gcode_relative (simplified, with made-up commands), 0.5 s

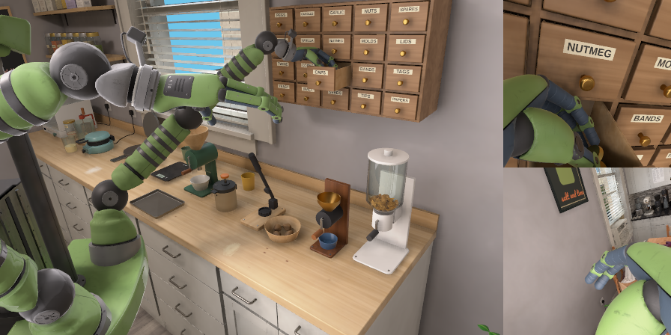R 549 -302 712, 55 57 -62, 80 -56 20, 118, tips 15 -28 141, 23 110 144, 6 110 144. L 867 392 635, 63 -39 -67, -65 -73 -18, 29, tips 15 -20 147, 23 -63 144, 6 -63 144. Camera 555 -899 888, 1 91 -41, 100 -4 -7

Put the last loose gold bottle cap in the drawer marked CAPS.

T1 G91 G1 X0.1 Y0.3 Z0.1
T2 G91 G1 X6.9 Y-5.0 Z-12.5 A-0.9 B0.8 C-3.8 S13.7
